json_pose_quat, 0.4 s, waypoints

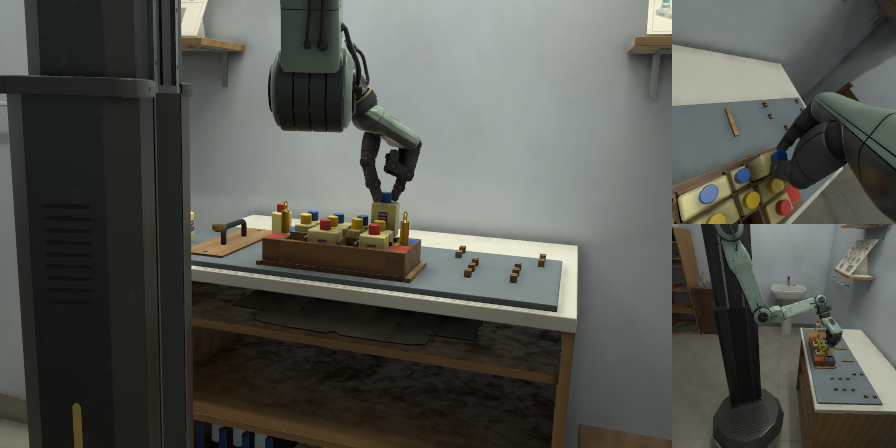R 217 515 153, -1 1 -100, 95 32 0, 6, tips 20 37 148, 22 71 150, 8 54 76, -14 52 68. Base. Camera 113 -706 327, 1 98 -19, 100 0 3
{"arm": {"position": [0.217, 0.515, 0.153], "rotation": [0.006, -0.584, -0.812, -0.002], "gripper": 0.006, "thumb": [0.020, 0.037, 0.148], "index": [0.022, 0.071, 0.150], "middle": [0.008, 0.054, 0.076], "ring": [-0.014, 0.052, 0.068]}, "base": [0.000, 0.000, 0.000]}

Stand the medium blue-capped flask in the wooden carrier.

{"arm": {"position": [0.217, 0.515, 0.116], "gripper": 0.000, "thumb": [0.021, 0.051, 0.144], "index": [0.023, 0.058, 0.146]}}
